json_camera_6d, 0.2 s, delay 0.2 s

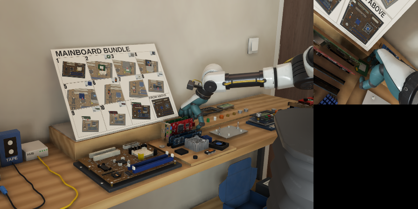R 130 90 1279, 6 99 9, -68 -2 73, 38, tips 15 11 114, 15 83 115, 6 43 74, -10 40 66, -21 39 59. Base. Camera 432, 1 -97 -26
{"arm": {"position": [0.130, 0.090, 1.279], "rotation": [-0.726, 0.107, -0.679, -0.685, -0.023, 0.728], "gripper": 0.038, "thumb": [0.015, 0.011, 0.114], "index": [0.015, 0.083, 0.115], "middle": [0.006, 0.043, 0.074], "ring": [-0.010, 0.040, 0.066], "little": [-0.021, 0.039, 0.059]}, "base": [0.000, 0.000, 0.000]}

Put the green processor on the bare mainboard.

{"arm": {"position": [0.130, 0.100, 1.280], "rotation": [-0.726, 0.096, -0.681, -0.686, -0.026, 0.727], "gripper": 0.032, "thumb": [0.015, 0.016, 0.112], "index": [0.015, 0.078, 0.113], "middle": [0.006, 0.044, 0.073], "ring": [-0.010, 0.040, 0.066], "little": [-0.021, 0.039, 0.060]}, "base": [0.000, 0.000, 0.000]}
